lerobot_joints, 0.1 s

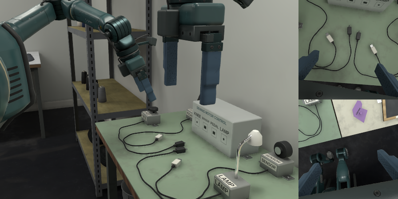R joints -20 136 34 106 -47 84 -144, 395 -271 324, 0 0 -100, 0 -100 0, 110. L joints 123 40 -119 115 -92 64 -112, 485 152 201, 39 -4 -92, -9 -100 0, 110. Torso joints 321. Base. Camera 185 -654 430, 34 90 -28, 93 -36 0
{"right_j1.pos": -19.6, "right_j2.pos": 136.3, "right_j3.pos": 34.3, "right_j4.pos": 106.0, "right_j5.pos": -46.9, "right_j6.pos": 84.2, "right_j7.pos": -144.2, "right_grip.pos": 100, "left_j1.pos": 123.1, "left_j2.pos": 40.3, "left_j3.pos": -119.0, "left_j4.pos": 114.5, "left_j5.pos": -91.6, "left_j6.pos": 64.3, "left_j7.pos": -112.2, "left_grip.pos": 100, "t1.pos": 321.1, "forward.pos": 0.0, "left.pos": 0.0, "turn_left.pos": 0.0}

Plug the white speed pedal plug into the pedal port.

{"right_j1.pos": -19.6, "right_j2.pos": 136.3, "right_j3.pos": 34.3, "right_j4.pos": 106.0, "right_j5.pos": -46.9, "right_j6.pos": 84.2, "right_j7.pos": -144.2, "right_grip.pos": 100, "left_j1.pos": 121.4, "left_j2.pos": 42.3, "left_j3.pos": -122.9, "left_j4.pos": 120.6, "left_j5.pos": -103.9, "left_j6.pos": 59.8, "left_j7.pos": -104.7, "left_grip.pos": 100, "t1.pos": 321.1, "forward.pos": -0.1, "left.pos": 0.2, "turn_left.pos": 0.0}
